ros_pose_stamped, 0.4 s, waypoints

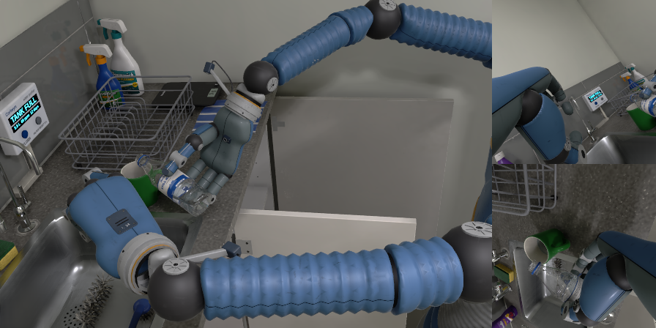R 912 268 1019, 52 85 -13, 15 -23 -96, 56, tips 27 33 198, 37 114 199, 7 114 199, -22 115 193. L 940 527 1115, 57 -47 -67, -52 42 -74, 25, tips 30 -40 176, 30 -110 178, 11 -70 119, -18 -64 106. Camera 489 1186 1719, 21 -80 -56, -98 -19 -10
right_pose: {position: {x: 0.9115, y: 0.2683, z: 1.0191}, orientation: {x: -0.742, y: 0.112, z: -0.257, w: 0.609}}
right_gripper: {position: 0.0558}
right_thumb: {thumb_x: 0.0273, thumb_y: 0.0325, thumb_z: 0.1979}
right_index: {index_x: 0.0371, index_y: 0.1140, index_z: 0.1994}
right_middle: {middle_x: 0.0068, middle_y: 0.1144, middle_z: 0.1995}
right_ring: {ring_x: -0.0219, ring_y: 0.1151, ring_z: 0.1934}
left_pose: {position: {x: 0.9404, y: 0.5271, z: 1.1148}, orientation: {x: -0.393, y: 0.825, z: -0.368, w: 0.173}}
left_gripper: {position: 0.0248}
left_thumb: {thumb_x: 0.0296, thumb_y: -0.0396, thumb_z: 0.1758}
left_index: {index_x: 0.0304, index_y: -0.1104, index_z: 0.1784}
left_middle: {middle_x: 0.0107, middle_y: -0.0702, middle_z: 0.1194}
left_ring: {ring_x: -0.0185, ring_y: -0.0644, ring_z: 0.1065}

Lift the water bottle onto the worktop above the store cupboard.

right_pose: {position: {x: 0.9094, y: 0.2695, z: 1.0179}, orientation: {x: -0.745, y: 0.097, z: -0.272, w: 0.601}}
right_gripper: {position: 0.0412}
right_thumb: {thumb_x: 0.0282, thumb_y: 0.0481, thumb_z: 0.1955}
right_index: {index_x: 0.0370, index_y: 0.1044, index_z: 0.1976}
right_middle: {middle_x: 0.0070, middle_y: 0.1091, middle_z: 0.1982}
right_ring: {ring_x: -0.0217, ring_y: 0.1133, ring_z: 0.1930}
left_pose: {position: {x: 0.9406, y: 0.5268, z: 1.1148}, orientation: {x: -0.394, y: 0.825, z: -0.368, w: 0.173}}
left_gripper: {position: 0.0249}
left_thumb: {thumb_x: 0.0297, thumb_y: -0.0396, thumb_z: 0.1757}
left_index: {index_x: 0.0302, index_y: -0.1103, index_z: 0.1780}
left_middle: {middle_x: 0.0114, middle_y: -0.0702, middle_z: 0.1196}
left_ring: {ring_x: -0.0185, ring_y: -0.0643, ring_z: 0.1059}
